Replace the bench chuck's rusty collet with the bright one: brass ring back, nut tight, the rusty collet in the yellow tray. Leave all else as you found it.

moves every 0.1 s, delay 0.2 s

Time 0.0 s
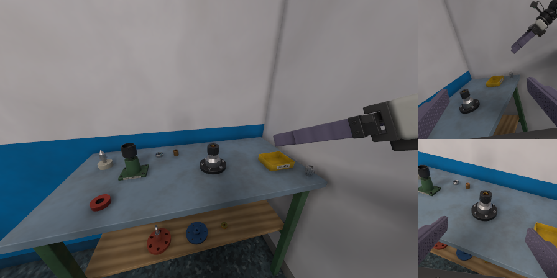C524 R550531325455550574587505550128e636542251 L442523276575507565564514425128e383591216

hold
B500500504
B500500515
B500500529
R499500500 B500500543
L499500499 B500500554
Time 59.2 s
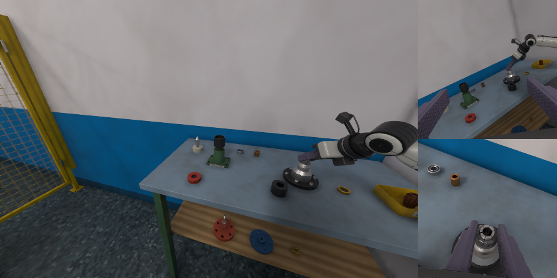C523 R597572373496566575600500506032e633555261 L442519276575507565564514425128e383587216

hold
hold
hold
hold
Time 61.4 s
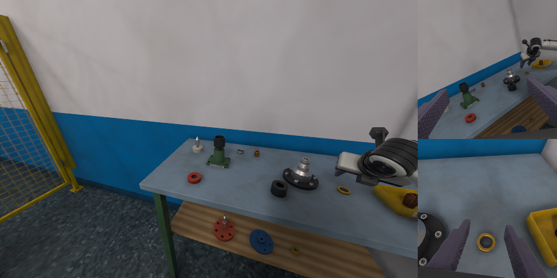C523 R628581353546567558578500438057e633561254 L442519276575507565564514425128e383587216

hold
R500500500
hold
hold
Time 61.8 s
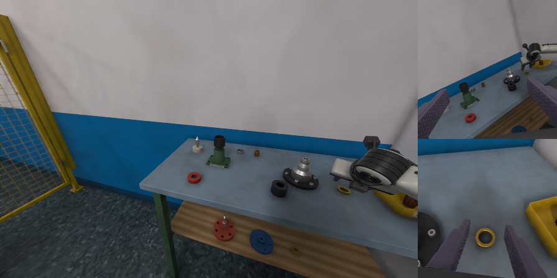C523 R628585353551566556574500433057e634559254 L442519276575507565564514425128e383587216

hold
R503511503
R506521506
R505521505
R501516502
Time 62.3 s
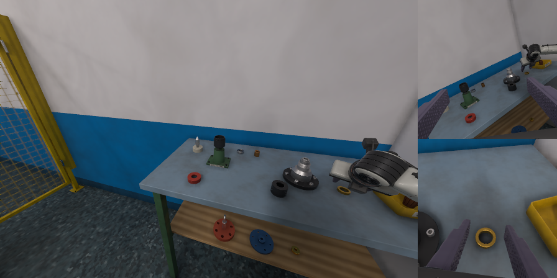C523 R629588354550566556574500433057e634559254 L442519276575507565564514425128e383587216

R500509500
hold
hold
R500500500500500500460
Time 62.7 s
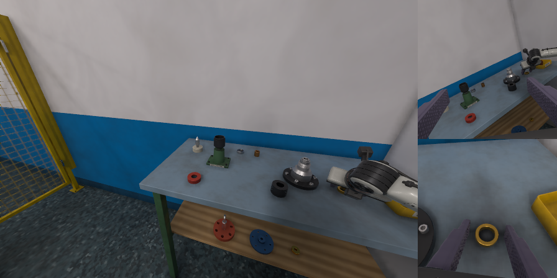C523 R630594355551566556574500433057e634560253 L442519276575507565564514425128e383587216

R500500500500500500460
R500500500500500500460
hold
R500500500500500500460
R500500500500500500490
R500500500500500500490
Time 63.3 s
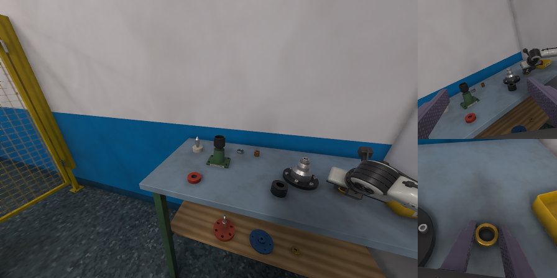C523 R630594355550566556574500433037e634560253 L442519276575507565564514425128e383587216

R500500500500500500490
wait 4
R499489500499498500500
R498476501499494501500
R496465503499489501500
R494459504498484501500
R490457506498482501500
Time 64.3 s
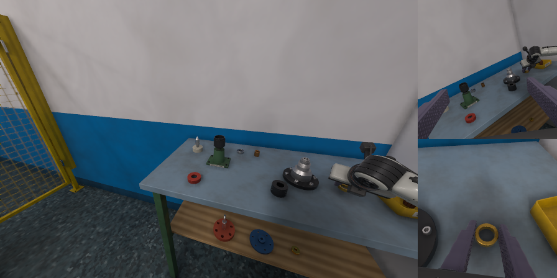C523 R629589355548567557577500436037e634560252 L442519276575507565564514425128e383587216

R485458508499482501500
R477463513500481500500
R471469517500481500500
R464480520501482500500
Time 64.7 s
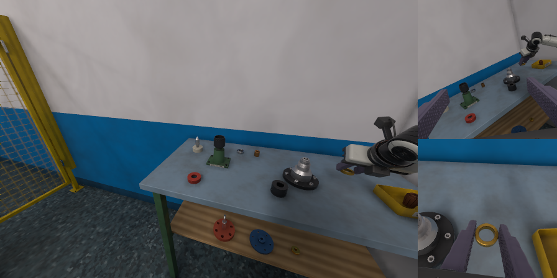C523 R625571357530569566591500458037e633561254 L442519276575507565564514425128e383587216

R459492522502482500500
R460499522502482500500
R463503520502483500500
R472506515503487500500
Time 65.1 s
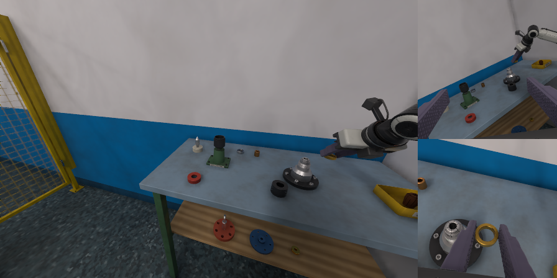C523 R610562366511568572599500485037e633555261 L442519276575507565564514425128e383587216

R483508509502492500500
R492506503501496501500
hold
hold
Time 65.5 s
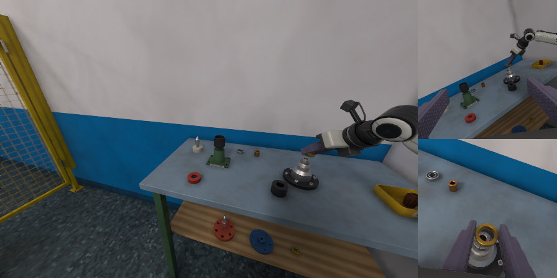C523 R597564372497566575600500504037e633552263 L442519276575507565564514425128e383587216

hold
R500506501
R499512501
R499512500
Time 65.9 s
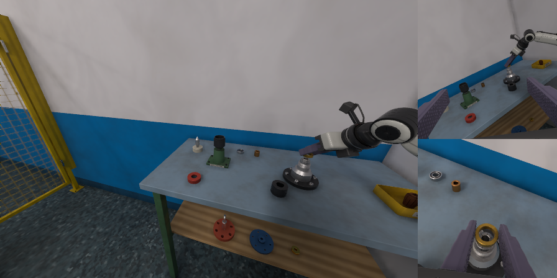C523 R597565373496566575600500506037e633552263 L442519276575507565564514425128e383587216

R500508499
R501506500
R500506500500499500521
R500503500
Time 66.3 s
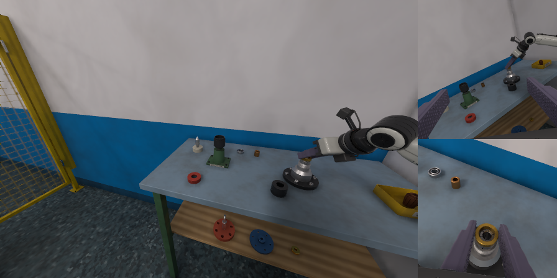C523 R597568373496566575600500505037e633554262 L442519276575507565564514425128e383587216

hold
hold
hold
R500500500
